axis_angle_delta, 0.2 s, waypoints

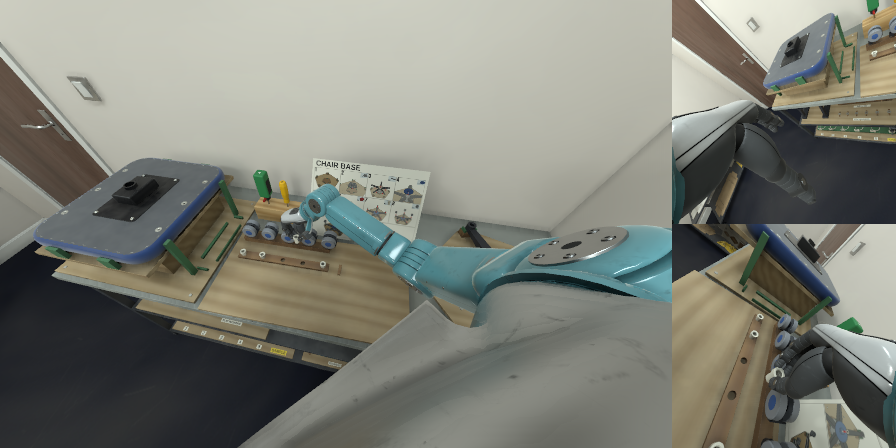R 554 -195 143, 1 0 -100, 89 45 1, 13, tips 15 32 124, 21 61 125, 4 58 126. L 366 421 349, 0 0 -100, -100 0 0, 96, tips 15 12 123, 21 -106 124, 4 -106 125. Base. Head -34 48. Camera 96 -44 719, 55 -37 -74, -56 -83 0

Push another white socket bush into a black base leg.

right position: -2.7 -5.6 2.4; rotation: 0.02 0.02 -1.00 8.8; gripper: 0.0; thumb: 0.1 1.4 -0.4; index: -0.1 -0.9 -0.3; middle: 0.1 -0.5 -0.2
left position: 0.0 0.0 0.0
base: 0.0 0.0 0.0
head: 0.1 0.0
